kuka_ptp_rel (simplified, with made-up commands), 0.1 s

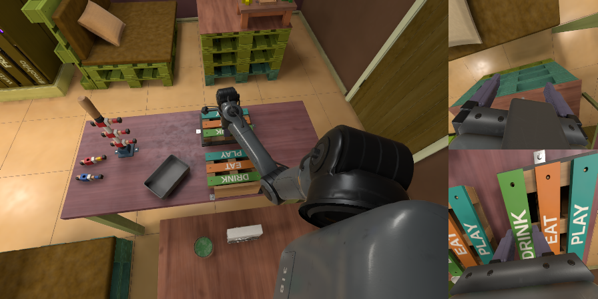R joints 5 9 40 94 17 -104 96, 348 -567 71, 0 0 -100, 44 -90 0, 37. L joints 32 0 0 68 3 -100 -2, 609 250 111, 0 0 -100, 0 -100 0, 94. Torso joints 472. Base. Head -71 60. Camera 182 -62 828, 16 -47 -87, -94 -33 0

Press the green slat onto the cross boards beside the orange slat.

R: PTP_REL {A1 0.01, A2 -0.10, A3 0.05, A4 -0.27, A5 0.01, A6 0.34, A7 -0.07}
R: GRIP(13.6)
